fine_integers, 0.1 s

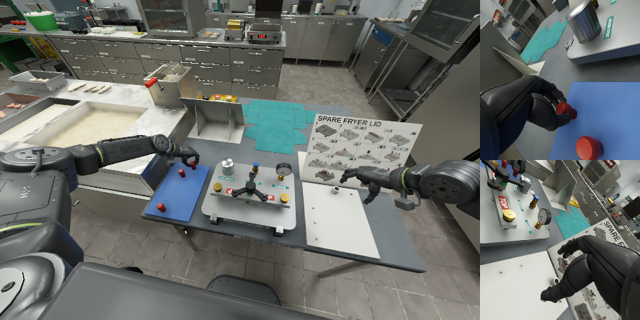R 442 -291 1001, 0 0 -100, 82 58 0, 70, tips 13 -2 105, 20 80 106, 5 81 105, -8 33 56, -18 33 50. L 566 324 848, 0 0 -100, -74 67 0, 18, tips 13 -25 104, 20 -56 105, 4 -56 105, -8 -34 52, -18 -33 47. Base. Camera 130 14 1437, 64 12 -76, 18 -98 0
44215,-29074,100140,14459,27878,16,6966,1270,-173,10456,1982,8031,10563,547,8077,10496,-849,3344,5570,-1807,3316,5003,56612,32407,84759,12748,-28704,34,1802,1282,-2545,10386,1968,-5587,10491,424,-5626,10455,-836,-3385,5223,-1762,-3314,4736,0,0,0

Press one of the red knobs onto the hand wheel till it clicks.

44221,-29058,100141,14458,27874,18,6972,1281,-136,10453,1980,8047,10560,544,8094,10496,-852,3336,5564,-1789,3317,5014,56607,32418,84765,12752,-28703,37,295,1549,-5095,9287,1775,-4115,10001,415,-4263,9895,-834,-3392,4947,-1756,-3365,4472,-3,-3,1
